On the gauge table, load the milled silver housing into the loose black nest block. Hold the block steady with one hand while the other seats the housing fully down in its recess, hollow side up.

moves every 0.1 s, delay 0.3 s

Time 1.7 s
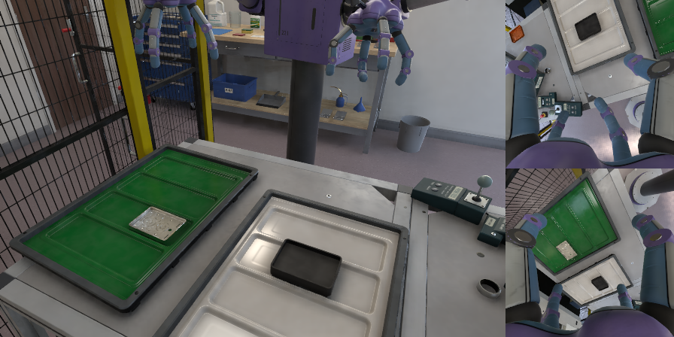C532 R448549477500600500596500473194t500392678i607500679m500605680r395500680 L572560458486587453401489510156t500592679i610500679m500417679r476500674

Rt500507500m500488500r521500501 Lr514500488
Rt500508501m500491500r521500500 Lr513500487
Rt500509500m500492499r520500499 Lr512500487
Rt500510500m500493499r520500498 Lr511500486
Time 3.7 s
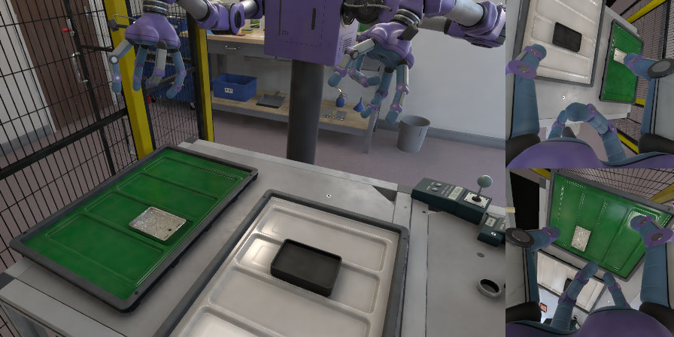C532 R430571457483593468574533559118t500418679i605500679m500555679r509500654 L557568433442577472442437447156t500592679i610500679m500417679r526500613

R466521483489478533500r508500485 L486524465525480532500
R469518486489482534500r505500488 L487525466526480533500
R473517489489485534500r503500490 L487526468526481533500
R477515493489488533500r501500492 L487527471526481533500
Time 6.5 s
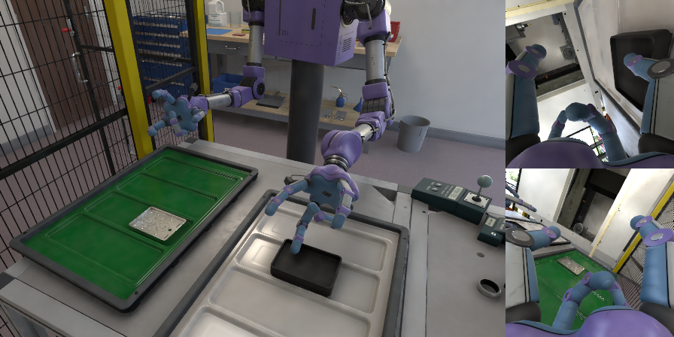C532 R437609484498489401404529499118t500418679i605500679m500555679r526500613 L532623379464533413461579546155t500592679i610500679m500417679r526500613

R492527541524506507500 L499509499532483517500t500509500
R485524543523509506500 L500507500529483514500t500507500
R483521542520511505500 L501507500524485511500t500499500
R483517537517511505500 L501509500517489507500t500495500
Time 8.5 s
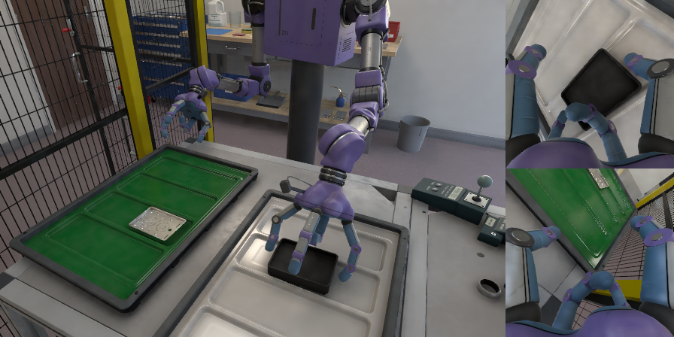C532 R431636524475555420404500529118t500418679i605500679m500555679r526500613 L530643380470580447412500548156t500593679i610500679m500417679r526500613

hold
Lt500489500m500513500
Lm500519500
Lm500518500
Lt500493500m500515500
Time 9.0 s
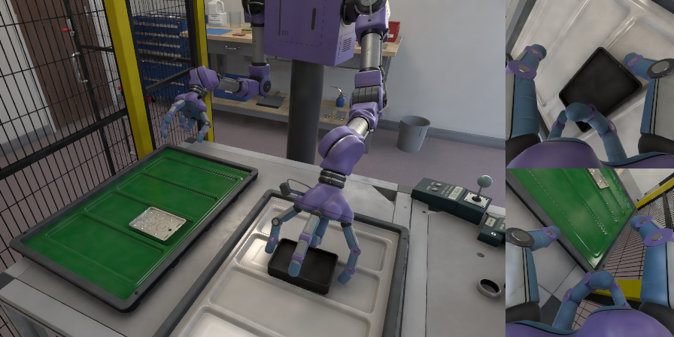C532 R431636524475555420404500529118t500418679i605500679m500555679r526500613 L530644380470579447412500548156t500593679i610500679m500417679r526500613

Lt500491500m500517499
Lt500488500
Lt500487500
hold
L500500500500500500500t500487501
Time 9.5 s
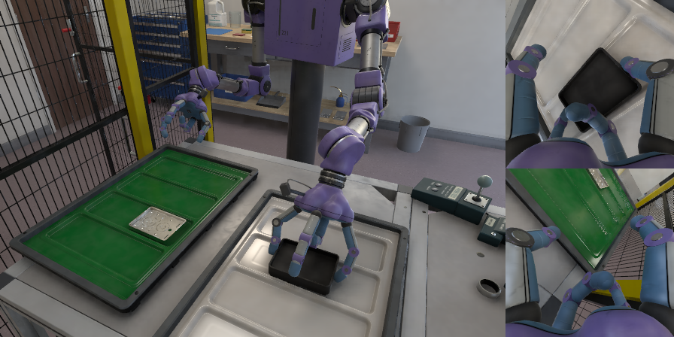C532 R431636524475555420404500529118t500418679i605500679m500555679r526500613 L530644380471579447412500548136t500585679i610500679m500429680r526500613

Lt500487502
hold
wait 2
L500496500
L499490500
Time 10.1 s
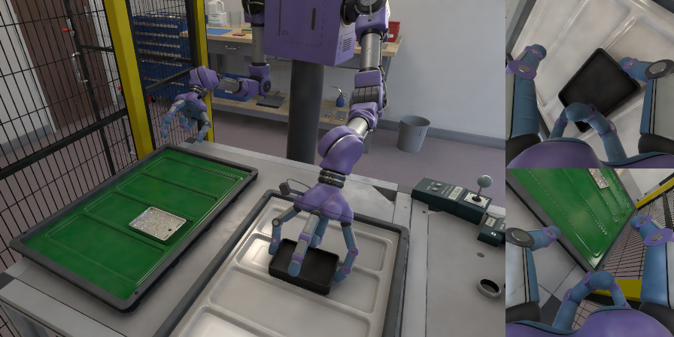C532 R431636524475555420404500529118t500418679i605500679m500555679r526500613 L530644380471579447412500548136t500584680i610500679m500428680r526500613

L495483502500501500500
L489478506500503500500
L481478512500506500500
L473481516500509500500
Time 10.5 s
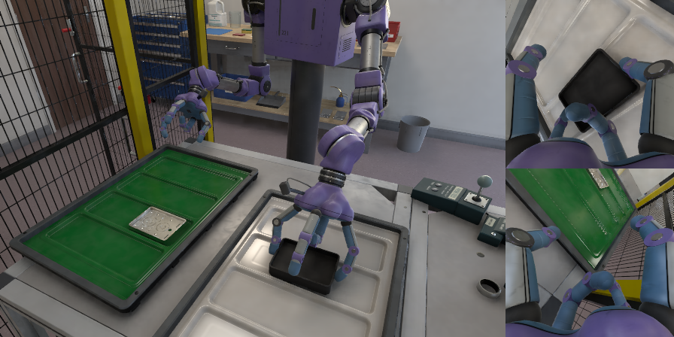C532 R431636524475555420404500529118t500418679i605500679m500555679r526500613 L530643380471580447412500548136t500583680i610500679m499427680r526500613

L466485521500511500500
L461487525500512501500
L457489530500514501500
L456491532500515500500
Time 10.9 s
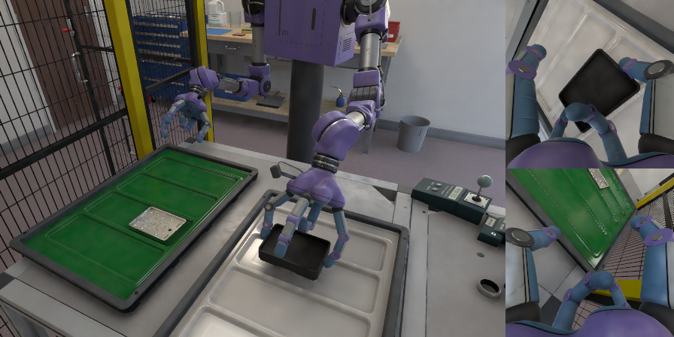C532 R431636524475555420404500529118t500418679i605500679m500555679r526500613 L523635385467580449417500555136t500583680i610500679m499427680r526500613

L455493534500515500500
L455493534501515500500
L455494535501516500500
L456495536501516501500
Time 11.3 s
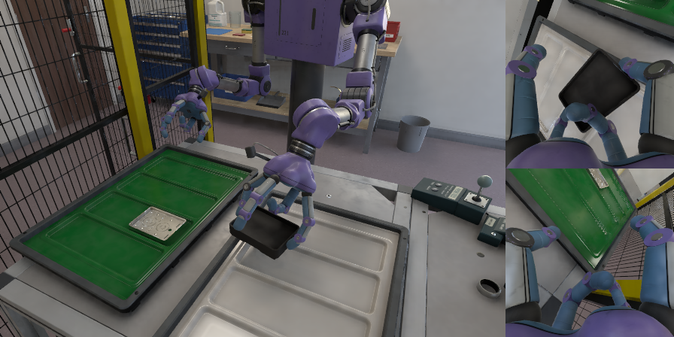C532 R431636524475555420404499529118t500418679i605500679m500555679r526500613 L505630397458579456429500570136t500583680i610500679m499427680r526500613

L457497538500516501500
L459497538500516500500
L459498539501516500500
L460498540501516501500
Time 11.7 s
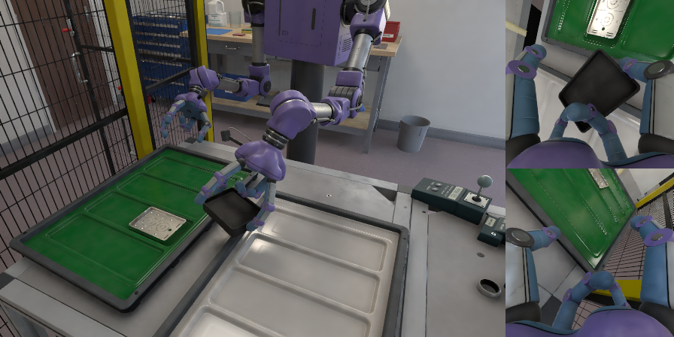C532 R431636524475555420404499529118t500418679i605500679m500555679r526500613 L486628412449580467446500584136t500583680i610500679m499427680r526500613

L461499541501516500500
L461498542500517500500
L461499542500517500500
L463500543501517501500
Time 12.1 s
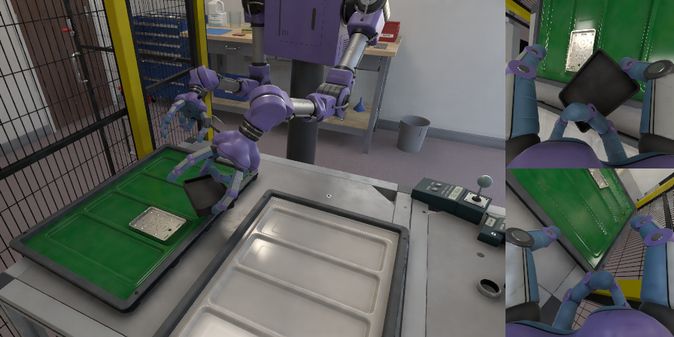C532 R431636524475555420404499529118t500418679i605500679m500555679r526500613 L468628428443579480467500594136t500583680i610500679m499427680r526500613

L464501544501517500500
L465501544501517500500
L467501544501517500500
L470502542500516501500
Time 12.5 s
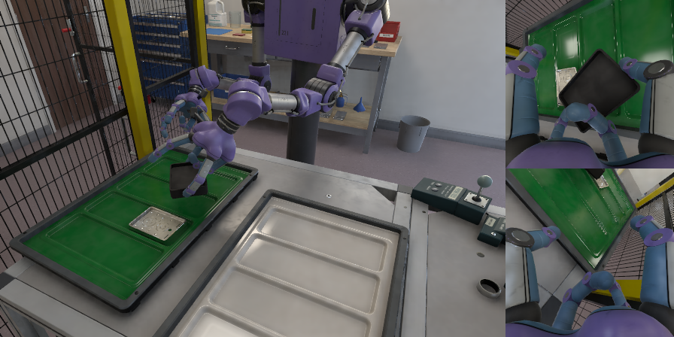C532 R431636524475555420404499529118t500418679i605500679m500555679r526500613 L452628447440579494491500600136t500583680i610500679m499427680r526500613

L473504540500516500500
L474504537501515500500
L477505534501513500500
L481507531500512500500
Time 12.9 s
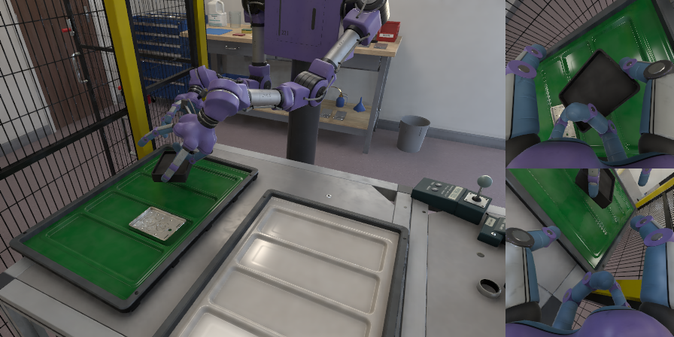C532 R431636524475555420404499529118t500418679i605500679m500555679r526500613 L438629465440579509515500599136t500583680i610500679m499427680r526500613

L483507528500511501500
L485508524501510500500
L488510520501508500500
L491512515500506500500
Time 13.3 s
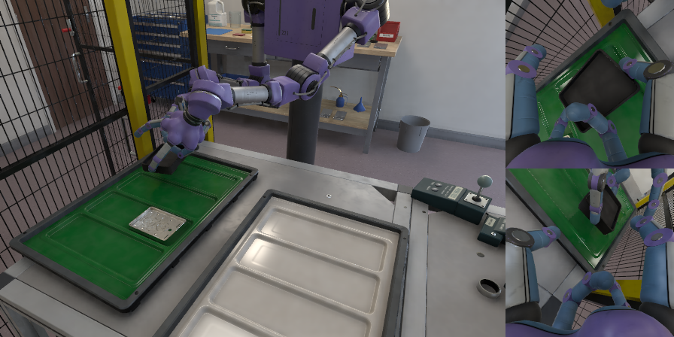C532 R431636524475555420404499529118t500418679i605500679m500555679r526500613 L428632481443580521535500594136t500583680i610500679m499427680r526500613

L495514510500504500500
L497512506500503501500
L499510503
L500508500500500500500
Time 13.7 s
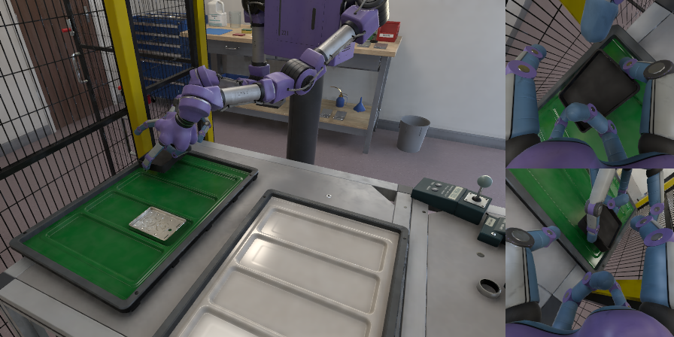C532 R431636524475555420404499529118t500418679i605500679m500555679r526500613 L423637489446580528546500589136t500583680i610500679m499427680r526500613

hold
hold
L501500500
hold
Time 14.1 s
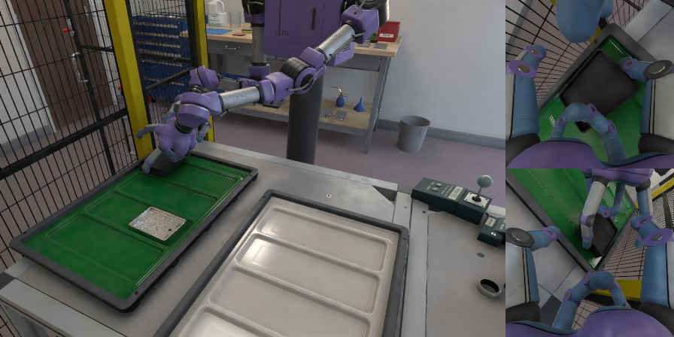C532 R431636524475555420404500529118t500418679i605500679m500555679r526500613 L422641491447579529548500588136t500583680i610500679m499427680r526500613

hold
Lt500518498m500491500
Lt500523496m500487500
Lt500527493m500483499
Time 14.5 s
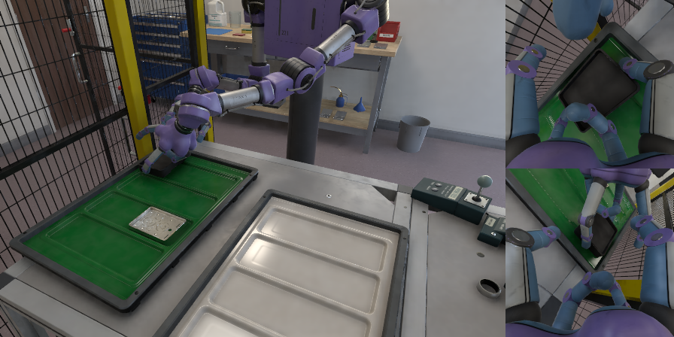C532 R431636524475555420404500529118t500418679i605500679m500555679r526500613 L422642491447579529548500588136t500583680i610500679m499427680r526500613

L500501501t500507498m500493499
Lt500490502m500502499
Lt500484504m501506500
Lt500487503m501505500
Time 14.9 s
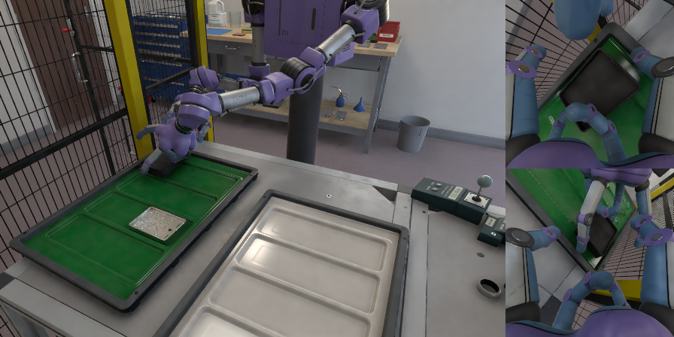C532 R431636524475555420404500529118t500418679i605500679m500555679r526500613 L423641491447579529548500588169t500604676i610500679m499416680r526500613

hold
Lt500497500
hold
hold
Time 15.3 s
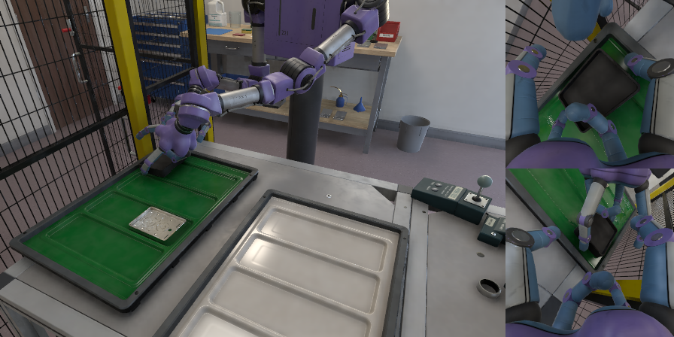C532 R431636524475555420404500529118t500418679i605500679m500555679r526500613 L422642491447579529548500588154t500592679i610500679m500419679r526500613

L500494499
L499486498500499500500
L497478495500497501500
L496475491500494501500
L494478483500489502500
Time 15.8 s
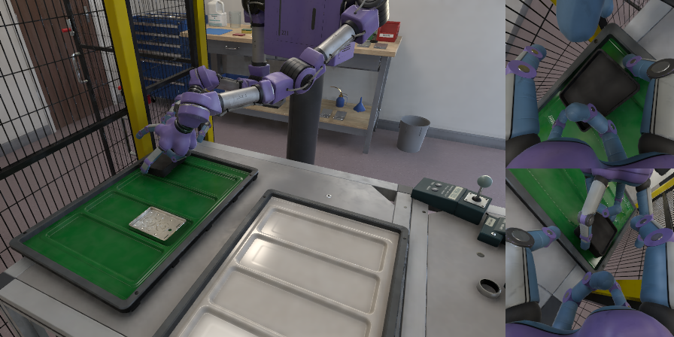C532 R431636524475555420404500529118t500418679i605500679m500555679r526500613 L423640491447579529548500588151t500590679i610500679m500420679r526500613

L492484476499485502500
L492491471499483502500
L493494468499482503500
L495497467499481504500
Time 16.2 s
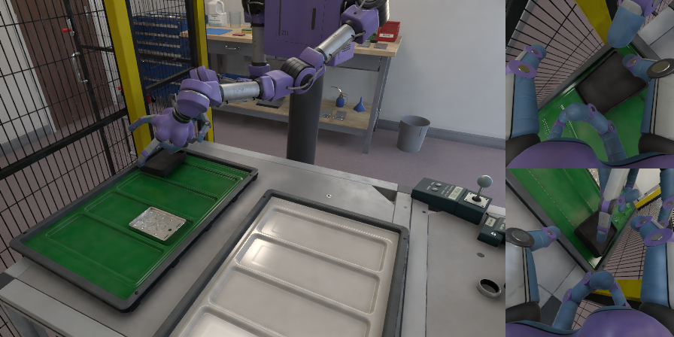C532 R431636524476555420404500529118t500418679i605500679m500555679r526500613 L421631487443578524540501592151t500590679i610500679m500420679r526500613

L497499466498481504500
L499501466498481503500
R500500499 L501502466498480503500
R499500497 L503502466498480503500
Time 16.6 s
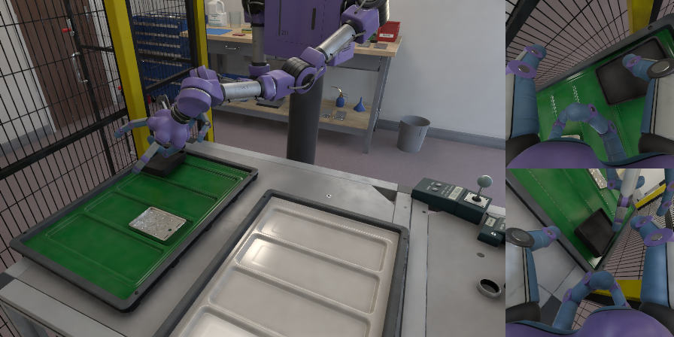C532 R431636524475555420404500529118t500418679i605500679m500555679r526500613 L417629472435576506512502599151t500590679i610500679m500420679r526500613

R497500494 L505503466498481503500
R495501490 L507504465498481504500
R493501486 L509505466498481504500
R492503484 L511506466498481503500
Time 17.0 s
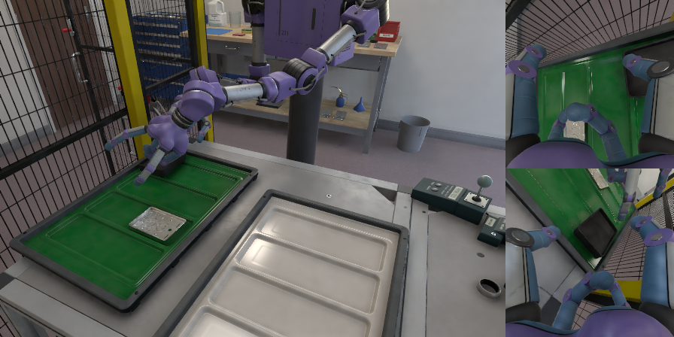C532 R431636523475555420404500529118t500418679i605500679m500555679r526500613 L418629457434574486484504599151t500590679i610500679m500420679r526500613

R492503483 L513506467498480503500
R493505485500499500500 L515506467498480503500
R495505486 L517508469499481503500
R496507488 L519509470499481503500
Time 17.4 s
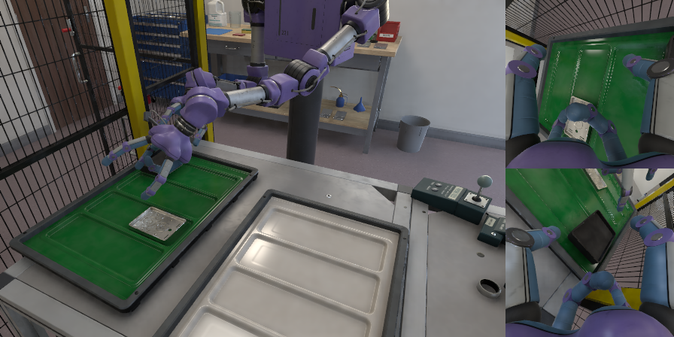C532 R428637517476555420404500529118t500418679i605500679m500555679r526500613 L422631442436570468459504591151t500590679i610500679m500420679r526500613

R497506488 L521509471498481503500
R497506491 L520510475498483502500
R497505492 L518511478499485502500
R498504493 L516512482499487502500
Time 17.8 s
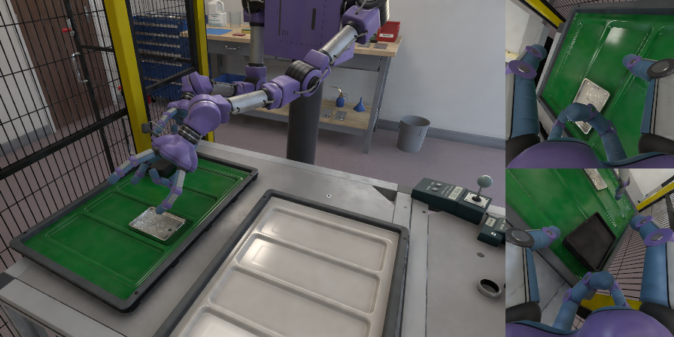C532 R426639512476555420404500528118t500418679i605500679m500555679r526500613 L429634429445567451435502576151t500590679i610500679m500420679r526500613

R498504494 L514512486499489501500
R499503496 L509512492499493500500
R499502498 L505511496499496500500
L502508499
